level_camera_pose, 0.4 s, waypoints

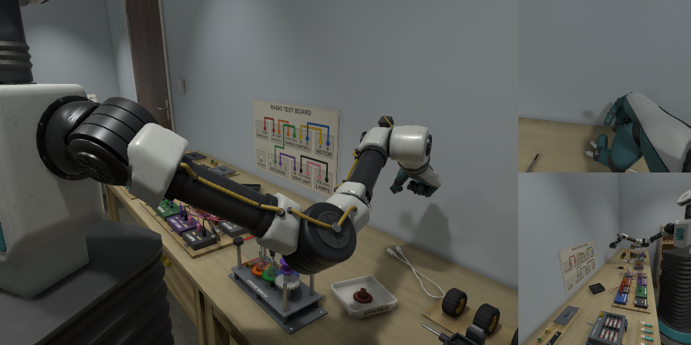R 362 332 834, -18 86 48, 93 0 36, 8, tips 18 30 107, 18 63 108, 6 44 74, -10 40 66, -21 39 60. Base. Camera 533, -1 31 95, 100 3 0
R591583459482586548593500536008t500500500i500500500m500500500r500500500l500500500 B500500500

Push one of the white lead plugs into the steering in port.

R592619457481585548593500536008
